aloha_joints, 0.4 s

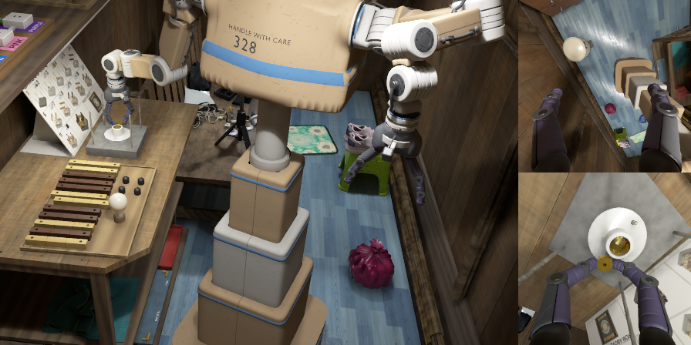R joints -7 12 110 69 -20 -82 -55, -87 -621 75, 0 0 -100, 83 -56 0, 18, tips 0 -18 145, 0 17 146. L joints 129 45 -125 92 -83 26 -140, 400 393 467, 0 0 -100, 0 -100 0, 126, tips 0 75 146, 0 -74 147. Torso joints 735. Base. Camera 1339 476 1113, -77 -29 -57, -40 91 7
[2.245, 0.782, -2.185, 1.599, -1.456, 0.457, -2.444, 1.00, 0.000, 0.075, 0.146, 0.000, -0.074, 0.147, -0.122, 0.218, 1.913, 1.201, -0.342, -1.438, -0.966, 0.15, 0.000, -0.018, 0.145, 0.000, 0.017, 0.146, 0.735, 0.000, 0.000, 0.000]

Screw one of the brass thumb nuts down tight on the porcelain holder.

[2.245, 0.782, -2.185, 1.599, -1.456, 0.457, -2.444, 1.00, 0.000, 0.075, 0.146, 0.000, -0.074, 0.147, -0.134, 0.224, 1.896, 1.150, -0.330, -1.395, -0.964, 0.03, 0.000, -0.006, 0.141, 0.000, -0.001, 0.139, 0.735, 0.000, 0.000, 0.000]
